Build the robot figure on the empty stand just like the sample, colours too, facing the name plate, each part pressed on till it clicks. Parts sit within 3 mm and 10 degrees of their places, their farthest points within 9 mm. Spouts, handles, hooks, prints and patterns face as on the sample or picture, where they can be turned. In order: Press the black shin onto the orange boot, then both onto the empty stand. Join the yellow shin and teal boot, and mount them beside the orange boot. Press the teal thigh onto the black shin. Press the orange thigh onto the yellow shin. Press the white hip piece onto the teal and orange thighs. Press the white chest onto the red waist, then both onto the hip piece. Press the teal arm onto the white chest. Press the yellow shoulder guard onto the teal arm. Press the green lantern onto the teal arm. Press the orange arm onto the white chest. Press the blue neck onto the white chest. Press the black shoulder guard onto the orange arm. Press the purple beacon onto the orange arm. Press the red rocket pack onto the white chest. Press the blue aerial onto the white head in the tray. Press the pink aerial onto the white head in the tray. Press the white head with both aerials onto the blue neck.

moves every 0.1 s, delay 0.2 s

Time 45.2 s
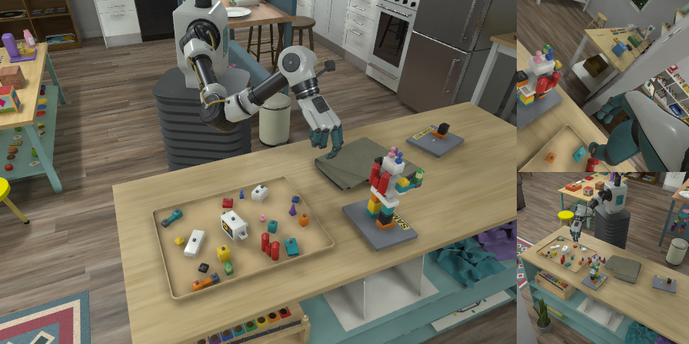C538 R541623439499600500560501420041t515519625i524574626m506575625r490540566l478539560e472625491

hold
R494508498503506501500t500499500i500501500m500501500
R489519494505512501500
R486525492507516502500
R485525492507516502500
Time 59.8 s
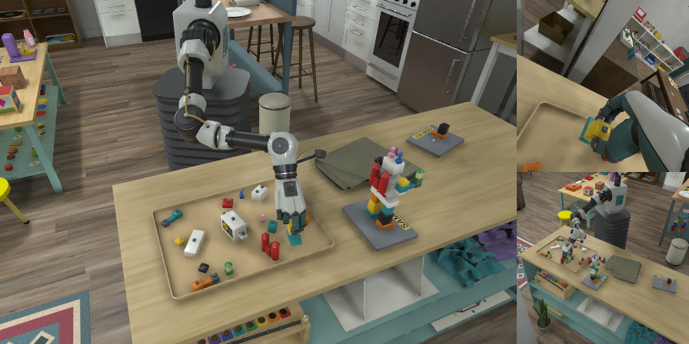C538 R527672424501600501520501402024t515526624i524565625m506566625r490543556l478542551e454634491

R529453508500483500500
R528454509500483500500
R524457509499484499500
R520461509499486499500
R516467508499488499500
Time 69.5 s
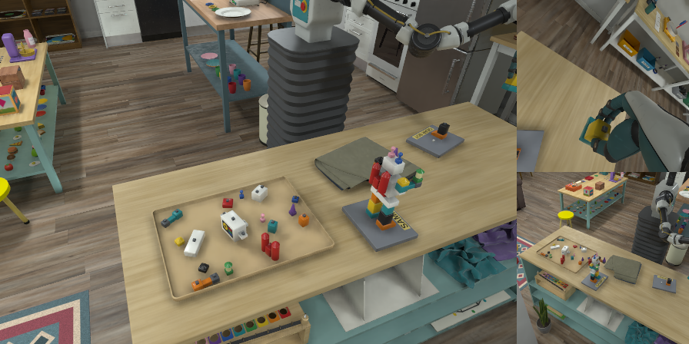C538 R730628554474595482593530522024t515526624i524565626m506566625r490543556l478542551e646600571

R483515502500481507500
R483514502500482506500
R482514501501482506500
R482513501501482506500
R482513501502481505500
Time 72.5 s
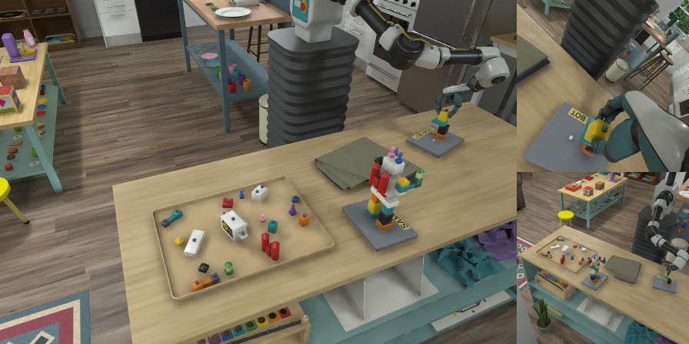C538 R682669560497600498440500580024t515526624i524565626m506566625r490543556l478542551e625603555

R499521502
R499510502
hold
Rt503524492m499489496
hold
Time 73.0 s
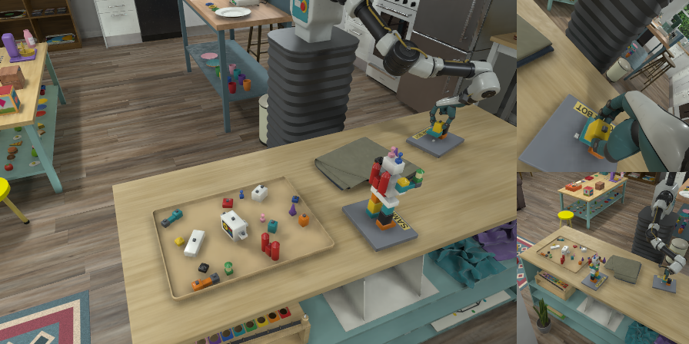C538 R682679561499600499440501580024t515526624i524565626m506566625r490543556l478542551e625610559

R499498501
R498499499t503530489i498484494m500486494
R496500496t503532488i498483494m500485494
R494501492500501501500
R493501491500501502500
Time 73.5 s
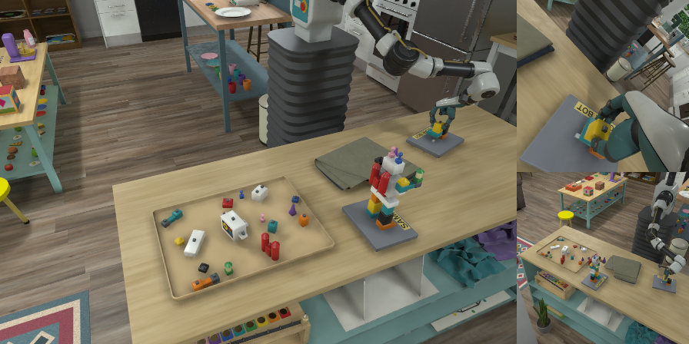C538 R681680560499600499440501580024t515527624i524565626m506566625r490543556l478542551e625609559

R494502494
R496503498
R498504500
R499504501
R499503502
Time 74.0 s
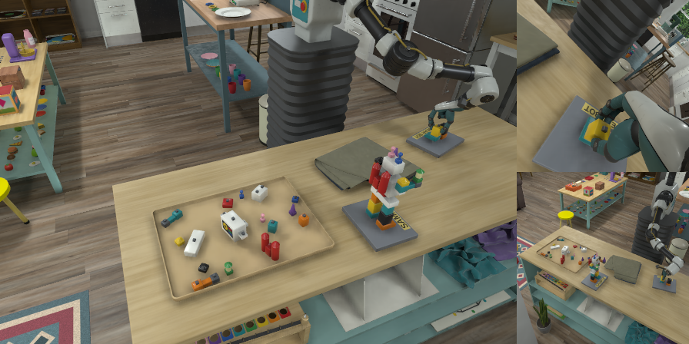C538 R679682557498600499441500581024t515527624i524565626m507566625r490543556l478542551e625610559

R499504502
R499505501
hold
hold
hold
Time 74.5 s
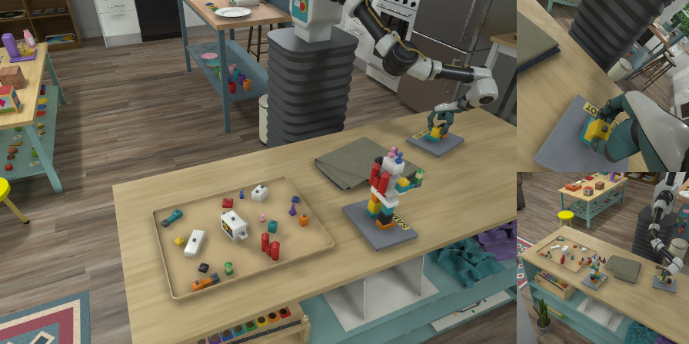C538 R679684557498600499441500581024t515526624i524565625m507566625r490543556l478542551e626611561

hold
R498501502
R498504502
R498506502t505532487
R498508502
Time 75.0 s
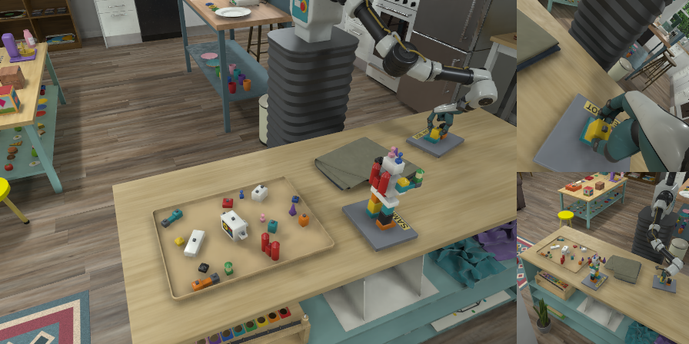C538 R679684557498600499441500581024t515527624i524565625m507566625r490543556l478542551e626612561

R497508502
R497509502t503533488
hold
hold
R498510502t504537484i497482493m499483493
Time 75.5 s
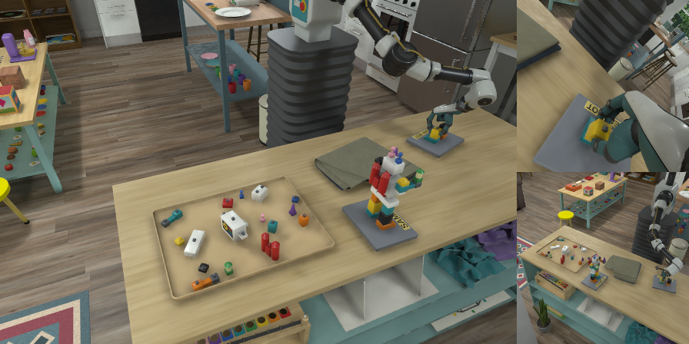C538 R679685557498600498440500580024t515526624i524564625m507565624r490543556l478542551e626612562

Rt505542481i497479492m499481492
Rt505543480
hold
R497510502m498481492
hold
hold
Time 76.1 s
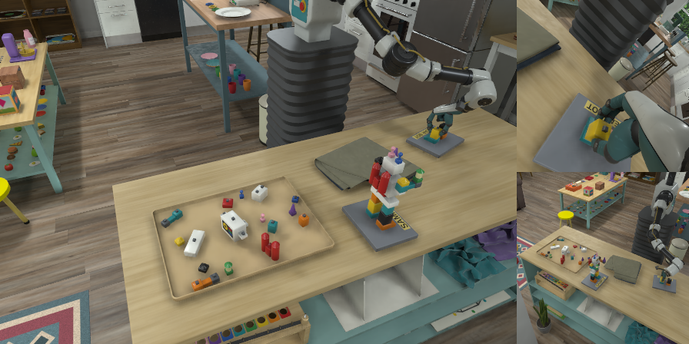C538 R679685557498600498441500580023t515526624i525564625m507565624r490543556l478542551e627612562

R498511503t507545478i495478491m499479491
R497513503
Rt507546477
hold
hold
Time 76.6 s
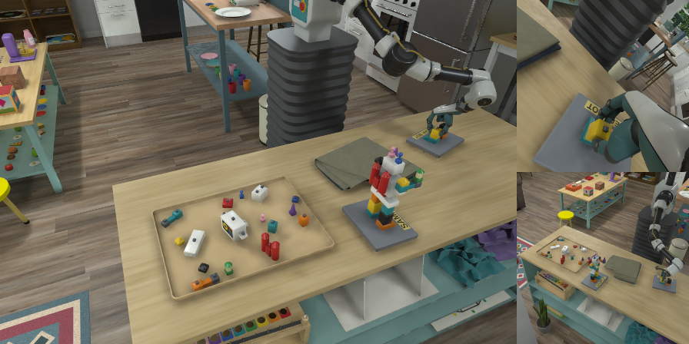C538 R679685557498600498440501580023t514527624i524564625m507565624r490543556l478542551e627612562

R498507502t506540482i497480493m499482493
R499502502t505536485i498483494m499484494
R499498501t505533488i498484495m499486495
R499496501t504530489i498485495m498486495
R499495501t504529490i497486495m498487495
R499495501t503527491i497486496m499487495
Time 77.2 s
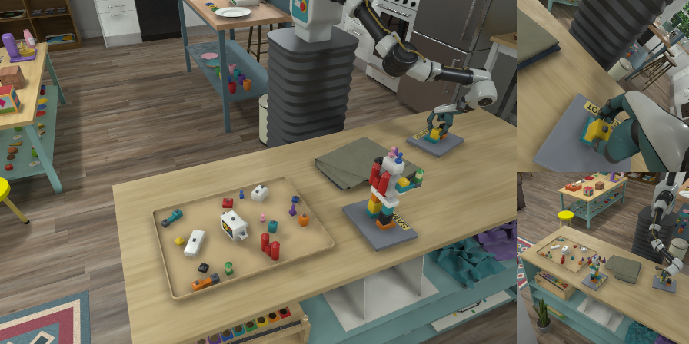C538 R679685557498600499441499581024t514527624i525565625m507566625r490543556l478542551e626612561

R499495501t503526492i498487496
Rm500488495
Rt503525492
hold
hold
R498498501
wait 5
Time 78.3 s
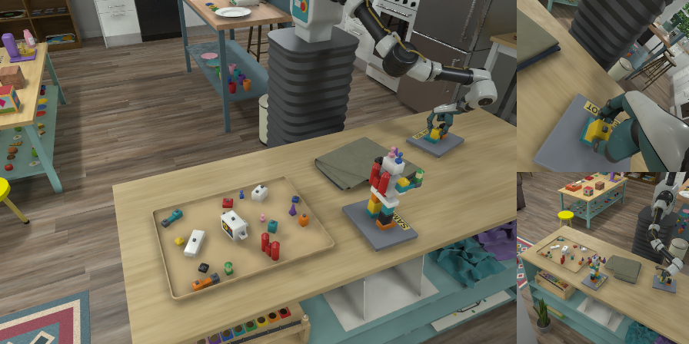C538 R679684557498600499441500581025t514526625i524565626m506566625r490543556l478542551e626612561

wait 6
Rt503520495i498490497m499491497
Rt501508498i499496499m500496499
Rt500499500i500501500m500501500
Rt500497500i500503500m500503500
Rt500496500i500505500m500505500
Rt501492500i500510500m500509500r500498503l500499501
Rt501494500i500508500m500506500r500498506l500498505
Rt501497500i500504500r500498506l500498504
Rr500500503l501499506
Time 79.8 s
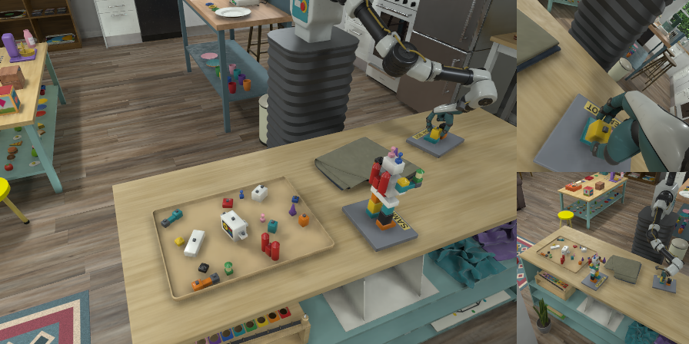C538 R679684557498600499441500581042t514518625i524574626m507575625r490541559l478540552e626612561

Rt501501500r500500502
Rr500500502l501500504
Rl500500502
R499497501r500500502
R500489501r500500502l500500501
R500478501r500500502
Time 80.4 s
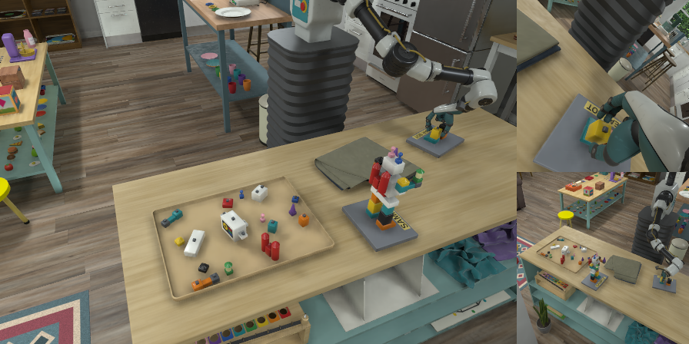C538 R679684557498600499441500581042t515518624i524575626m507575625r490540564l479539559e626611561

R500467500500500501500
R499462500500500502500
R499466501500499503500
R498474501500499504500
R499485502
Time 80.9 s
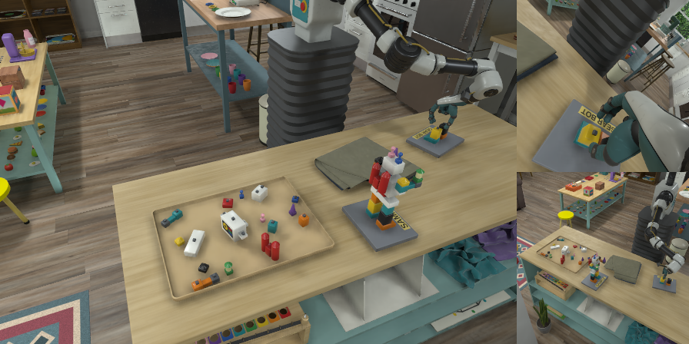C538 R679672557496600498441499580041t515518624i524575626m507575625r490540566l478539560e624602554

hold
hold
hold
R498498501
hold
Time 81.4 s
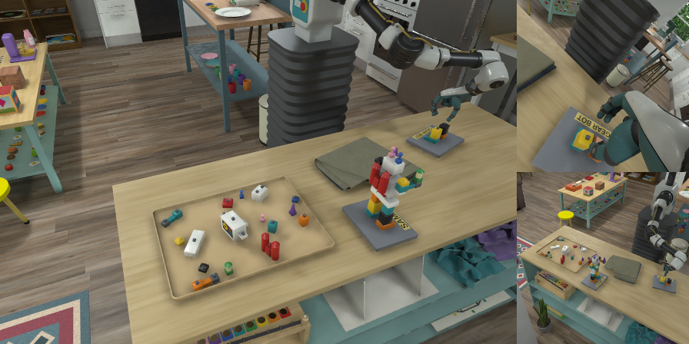C538 R679667557493600499440497580041t515518624i524575626m507575625r490540566l478539560e625601553

hold
B498500497
B491499485
B481497468
B472496453
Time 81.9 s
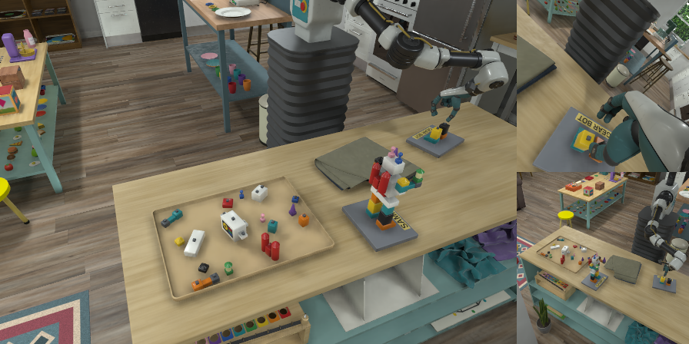C538 R675667553492600499443497582041t515518624i524575626m507575625r490540566l478539560e622601552

B465496442
B461496435
B460495433
B464496438
B470497448
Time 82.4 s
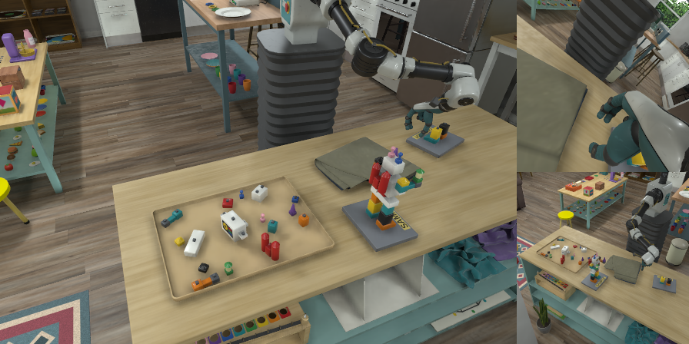C538 R633667525493600501460497592041t515518624i524575626m507575625r490540566l478539560e580600534

B478497462
B488498479
B495499490
B493496486
B484491471
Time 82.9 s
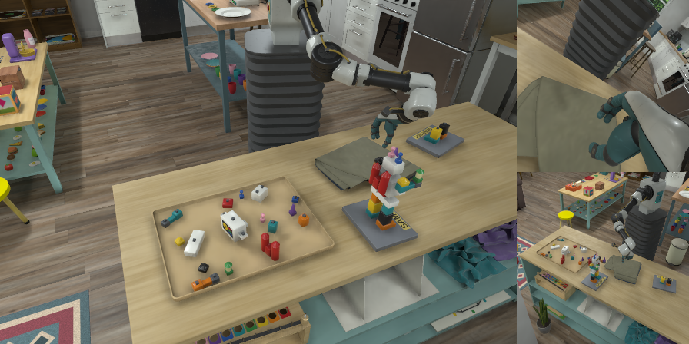C538 R607667513493600501472497596042t515518624i524575626m507575625r490540566l478539560e556601529

R495498498 B475487456
B469485445
B465483438
B464482436
B466484441
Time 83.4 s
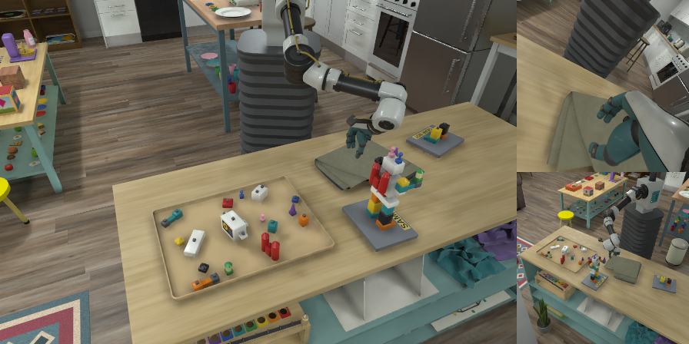C538 R569667496493600503489497599042t515518624i524575626m507575625r490540566l478539560e521600521

B471486448
B478489460
B487493475
B495498490
hold
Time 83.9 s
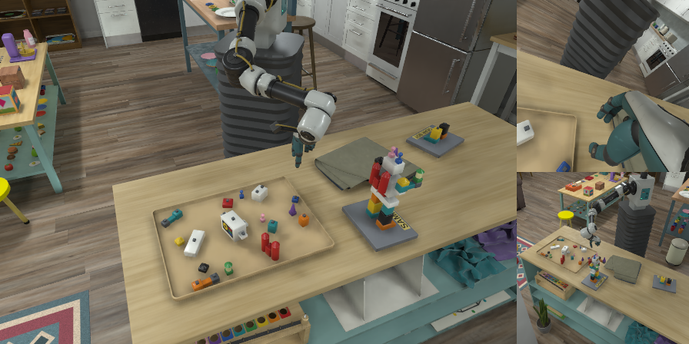C538 R528667487494600504506497600042t515518624i524575626m507575625r490540566l478539560e486601520

hold
hold
hold
hold
hold
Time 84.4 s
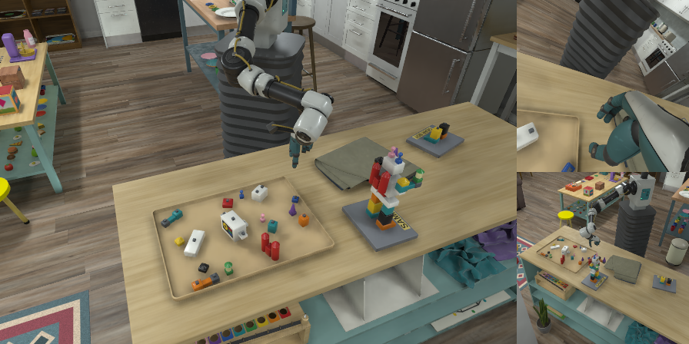C538 R529667487494600504506497600042t515518624i524575626m507575625r490540566l478539560e485601520

hold
hold
R500498502499501501500t500501500i500499500m500499500
R497500500497506505500
R493502497495512509500
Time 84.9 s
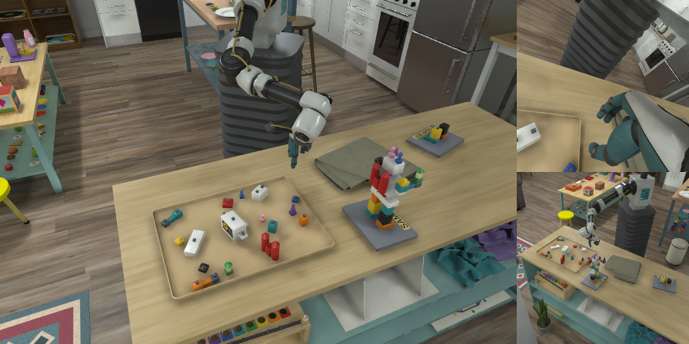C538 R529667487493600503507497600041t515519624i524575626m507575625r490540566l478539560e485601520

R491502496494515511500
R491502496494515511500
R491502496494515512500
R492503495493515512500
R492503495493516512500
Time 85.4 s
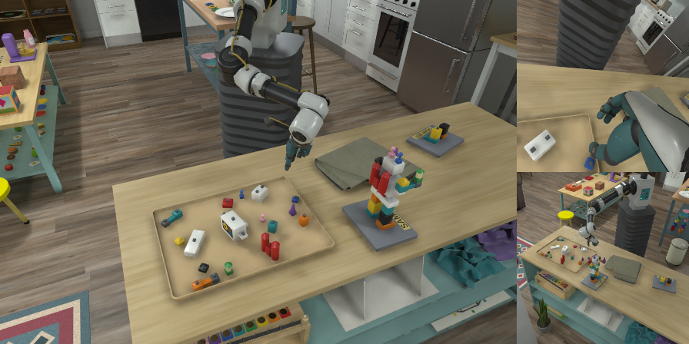C538 R524669484475597498529509595040t515519625i524574626m507574625r490540566l478539560e483600520

R492503495493516512500
R491503496493516511500
R492502496493515510500
R493502496493516510500
R493502496493516510500
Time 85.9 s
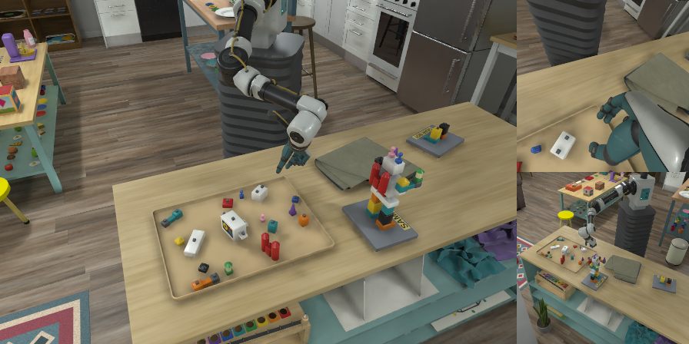C538 R519671481456590497550528582040t515519625i524574626m507574625r490540566l478539560e483601520

R494502497492516509500
R493501496492516509500
R493501496492517509500
R493502496492517509500
R494502496492517509500
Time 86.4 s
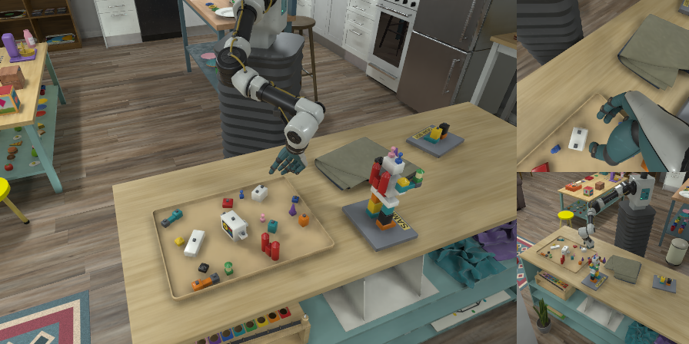C538 R515673478440580502566548557040t515519625i524574626m507574625r490540566l478539560e482601521

R494501496491516508500
R495501496491517507500
R495501495491517507500
R495502495491517507500
R495502496491517506500
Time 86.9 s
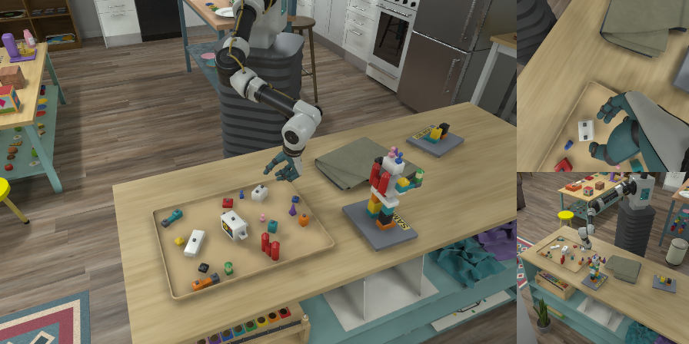C538 R512674476432572509571563531040t515519625i524574626m507574625r490540566l478539560e481602521

R495502496491517506500
R496501495491517506500
R497501495490517505500
R497501494490517504500
R496501494490517504500
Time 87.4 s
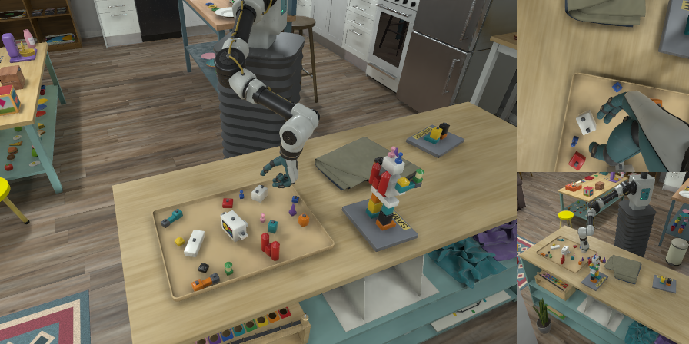C538 R509676473429567520569573499040t515519625i524574626m507574625r490540566l478539560e480602522

R496502494490517504500
R497502494490517504500
R497501494489517503500
R498501493489517502500
R498500492489517502500
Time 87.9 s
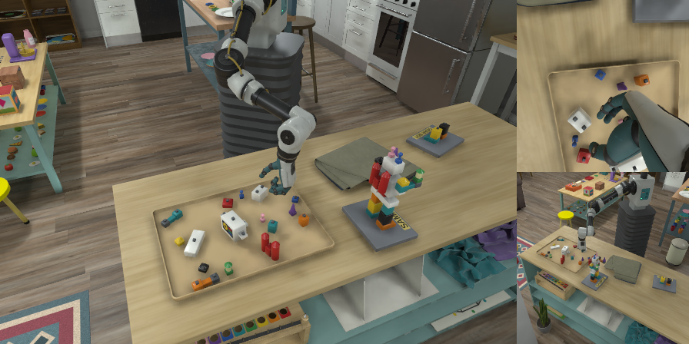C538 R508677470432567529558574467040t515519625i524574626m507574625r490540566l478539560e479603522

R498501493489517502500
R498501493489517501500
R498501492489517500500
R499500491488517500500
R499500491488517500500
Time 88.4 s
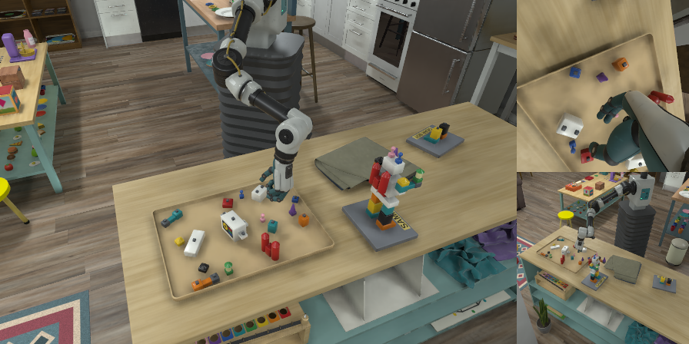C538 R507679465440572536542566438040t515519625i524574626m507574625r490540566l478539560e477603523

R499501491488517499500
R499500491488516498500
R499500491488516498500
R500499490488516497500
R500499490488516496500
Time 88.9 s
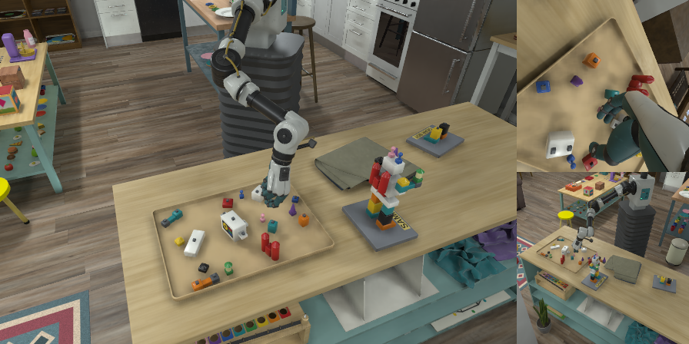C538 R507680459454581536519549415040t515519625i524574626m507574625r490540566l478539560e476603523

R500499489488516496500
R501498489488516496500
R501498490488516495500
R501497489487515494500
R501497489487515494500
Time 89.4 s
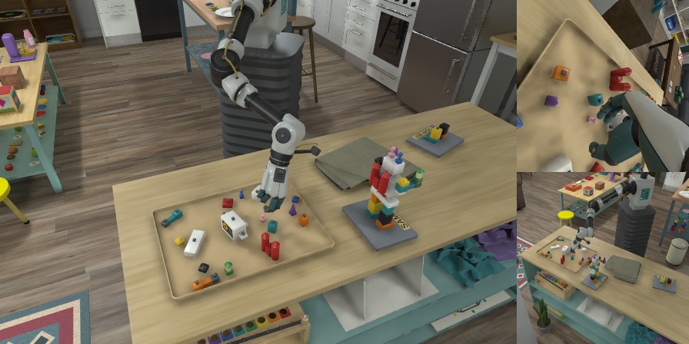C538 R508681453468590530499531405040t515519625i524574626m507574625r490540566l478539560e475603524

R502497489488515493500
R502497490488515493500
R502497489488514492500
R502497489488514492500
R502497490488513491500
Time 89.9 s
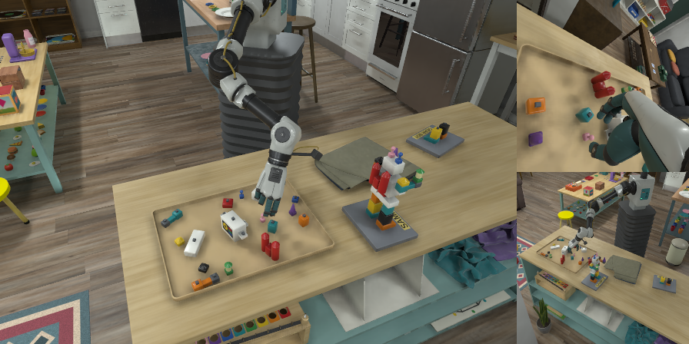C538 R509681446485598515476512404040t515519625i524574626m507574625r490540566l478539560e474604525

R502499492489512491500
R502502493491510493500
R502508496494506496500
R501513499
R501510501
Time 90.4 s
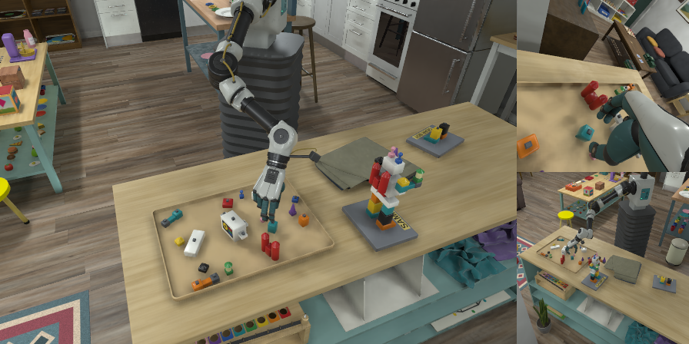C538 R511683441500600500459500409040t515519625i524574626m507574625r490540566l478539560e474608527

R501503502500500500500
hold
hold
hold
hold
hold
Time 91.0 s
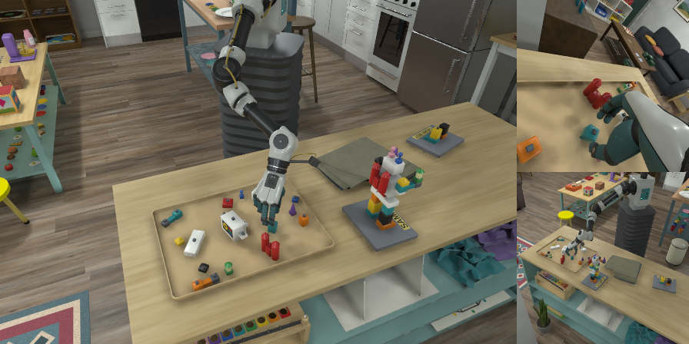C538 R511686441500600500459500409040t515519625i524574626m507574625r490540566l478539560e476612528

R501498501
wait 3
R500503501
R500509501500501500500
R500515501500502500500
R501517501
